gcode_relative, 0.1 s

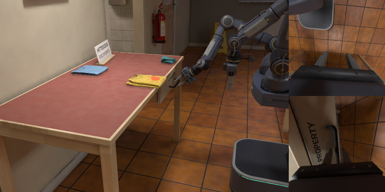R 667 -91 699, 76 0 -65, -65 0 -76, 29. L 297 308 862, 0 0 -100, 0 100 0, 60. Base. Camera 261 1709 1364, 32 -87 -38, -94 -34 -2

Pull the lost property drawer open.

T1 G91 G1 X0.0 Y0.0 Z0.0 A0.0 B0.0 C0.0 S0.0
